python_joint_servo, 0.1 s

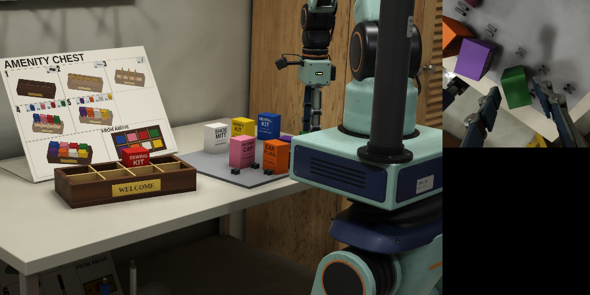R joints 37 35 2 108 -2 37 -88, 417 -270 947, 0 0 -100, 82 -58 0, 56. Torso joints 435. Base. Camera -745 1118 1389, 71 -66 -26, -68 -74 2
arm.servo_j([0.639, 0.607, 0.040, 1.890, -0.043, 0.641, -1.527])
arm.gripper.move(0.056)
torso.move(0.435)
base.move(0.000, 0.000, 0.000)

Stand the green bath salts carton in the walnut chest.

arm.servo_j([0.639, 0.617, 0.040, 1.895, -0.044, 0.623, -1.526])
